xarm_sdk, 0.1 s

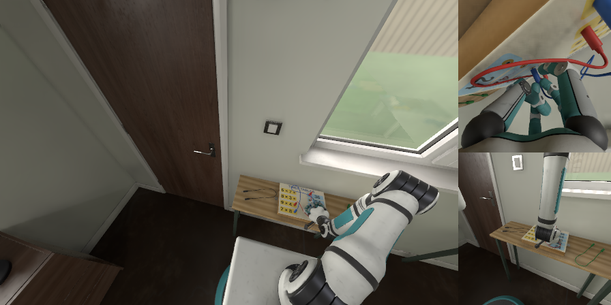R 536 -207 65, 78 2 -63, 62 2 78, 27, tips 0 28 100, 23 -8 146, 9 17 148, -9 16 148, -24 -7 146. Base. Camera 16 206 1017, 65 17 -74, 25 -97 0
arm.set_servo_cartesian([535.9, -206.9, 64.8, 128.7, 0.4, 91.5])
arm.set_gripper_position(145)
arm.move_thumb(0.0, 27.8, 99.7)
arm.move_index(22.8, -7.8, 146.3)
arm.move_middle(8.8, 16.7, 147.6)
arm.move_ring(-8.7, 15.5, 147.5)
arm.move_little(-23.5, -7.4, 146.5)
base.move(0.0, 0.0, 0.0)

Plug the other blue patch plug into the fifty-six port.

arm.set_servo_cartesian([532.8, -204.7, 55.5, 130.2, 0.1, 91.5])
arm.set_gripper_position(65)
arm.move_thumb(0.0, 27.5, 99.6)
arm.move_index(22.9, -8.0, 146.3)
arm.move_middle(1.3, 3.7, 140.5)
arm.move_ring(-1.6, 3.2, 140.5)
arm.move_little(-23.5, -7.5, 146.0)
